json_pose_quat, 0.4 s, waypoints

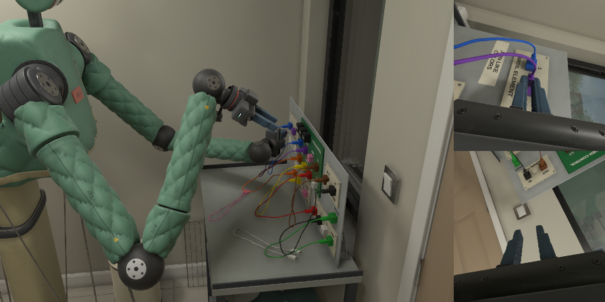R 736 -299 510, 83 -4 -56, 17 97 19, 24. L 891 221 243, 60 80 0, 0 0 100, 9. Base. Camera 501 -1434 983, 8 90 -44, 99 -10 -2
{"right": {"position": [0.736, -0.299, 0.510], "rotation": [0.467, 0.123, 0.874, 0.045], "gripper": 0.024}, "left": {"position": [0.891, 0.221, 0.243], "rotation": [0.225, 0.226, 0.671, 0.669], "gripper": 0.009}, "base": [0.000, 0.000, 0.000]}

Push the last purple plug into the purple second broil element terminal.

{"left": {"position": [0.896, 0.220, 0.244], "rotation": [0.211, 0.213, 0.676, 0.673], "gripper": 0.000}}
